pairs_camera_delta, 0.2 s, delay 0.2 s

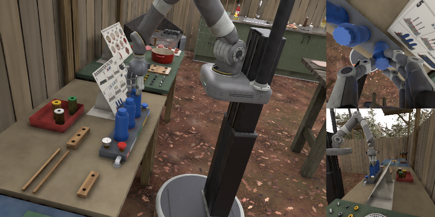R -145 -99 1405, -12 87 48, -41 -48 77, 35, tips 0 -26 176, 30 17 175, 0 32 179, -30 17 176. Base. Camera 813, 12 -87 -48

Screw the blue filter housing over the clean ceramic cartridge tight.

position x=-1 y=-1 z=+3 rotation rx=-6.1 ry=+44.4 rz=+24.1 grip=-15 thumb thumb_x=+0 thumb_y=+17 thumb_z=-6 index index_x=+0 index_y=+0 index_z=+0 middle middle_x=+0 middle_y=-20 middle_z=-5 ring ring_x=+0 ring_y=+0 ring_z=+0 | base forward=+0 left=+0 turn_left=+0.0
